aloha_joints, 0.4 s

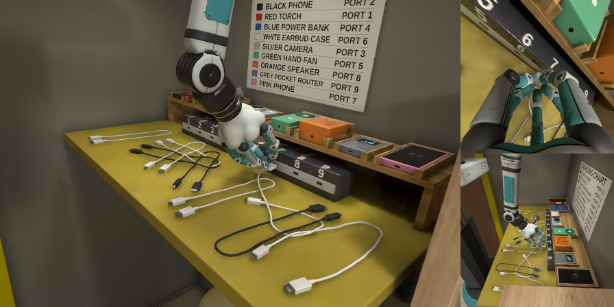R joints 19 71 118 -11 -51 94, 528 -121 53, 66 -7 -75, -20 -98 -8, 17, tips 0 -18 146, 18 -4 147, 7 13 146, -10 13 146, -16 -5 146. Torso joints 964. Base. Camera 28 -582 300, 62 71 -34, 77 -64 5
[0.333, 1.243, 2.065, -0.194, -0.891, 1.647, 0.11, 0.000, -0.018, 0.146, 0.018, -0.004, 0.147, 0.007, 0.013, 0.146, -0.010, 0.013, 0.146, -0.016, -0.005, 0.146, 0.964, 0.000, 0.000, 0.000]

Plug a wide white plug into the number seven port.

[0.471, 1.150, 2.151, -0.510, -0.832, 1.752, 0.19, 0.000, -0.024, 0.146, 0.024, -0.007, 0.147, 0.013, 0.020, 0.146, -0.014, 0.020, 0.146, -0.024, -0.008, 0.146, 0.964, 0.000, 0.000, 0.000]
